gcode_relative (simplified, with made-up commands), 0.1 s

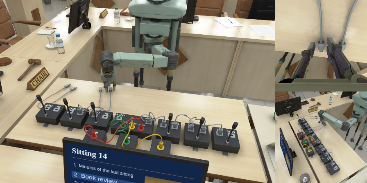R 642 -199 33, -29 -6 -95, 22 -97 -1, 32. Base. Camera 1696 160 827, -79 -14 -60, -19 98 1

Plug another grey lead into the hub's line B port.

G91 G1 X-0.3 Y0.4 Z-2.2 A0.0 B0.0 C0.0 S0.2
